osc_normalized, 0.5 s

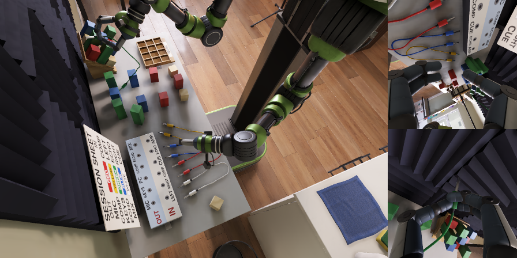R 643 -202 1153, 93 -12 -35, 18 -68 71, 0, tips 0 -8 127, 12 0 128, -12 13 132. L 444 213 956, 27 -49 -83, 88 -23 42, 36, tips 0 27 130, 12 -26 130, -12 -26 130. Base. Camera 611 503 1747, -23 -39 -89, -92 38 7

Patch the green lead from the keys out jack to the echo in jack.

[-0.007, 0.005, 0.711, -0.176, -0.279, -0.062, 1.00, 0.000, 0.000, 0.000, 0.000, 0.000, 0.000, 0.000, 0.000, 0.000, 0.013, -0.010, -0.006, -0.019, -0.004, 0.012, 0.43, 0.000, 0.000, 0.000, 0.000, 0.000, 0.000, 0.000, 0.000, 0.000, 0.000, 0.000, 0.000]
